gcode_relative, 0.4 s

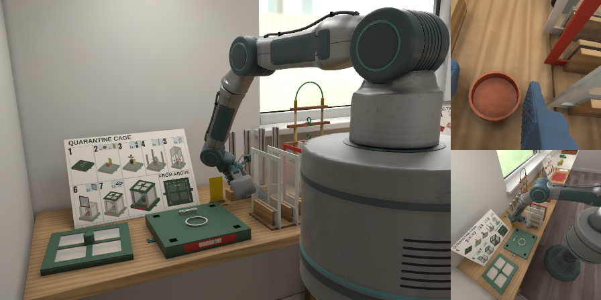R 600 199 36, 18 -68 -71, -97 -26 1, 68. Base. Camera -646 294 477, 98 3 -21, 2 -100 -3

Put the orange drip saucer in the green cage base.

G91 G1 X3.4 Y-2.0 Z-6.1
